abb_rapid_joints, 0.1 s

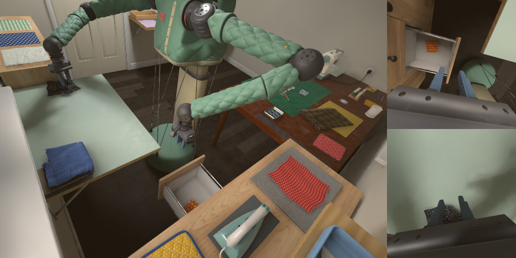R joints 57 49 -75 106 75 -75 -67, 715 -198 926, -2 23 -97, 87 48 10, 33. L joints 54 98 -95 131 64 -57 42, 378 547 909, 0 0 -100, 4 -100 0, 33. Torso joints 835. Base. Camera 837 1038 1663, -53 -50 -69, -78 61 16
T_ROB_R: MoveAbsJ [57.0,49.4,-74.9,105.5,75.4,-75.2,-66.6], vmax, fine, tool0;
T_ROB_R: g_MoveTo 33.1;
T_ROB_L: MoveAbsJ [54.0,98.1,-94.7,130.8,64.3,-57.0,42.3], vmax, fine, tool0;
T_ROB_L: g_MoveTo 33.0;
Set_torso [835.2];
Set_base [0.0,0.0,0.0];

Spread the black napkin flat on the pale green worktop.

T_ROB_R: MoveAbsJ [58.1,49.2,-75.6,104.6,74.7,-76.5,-70.4], vmax, fine, tool0;
T_ROB_L: MoveAbsJ [55.0,94.4,-91.9,133.4,64.4,-62.2,47.9], vmax, fine, tool0;
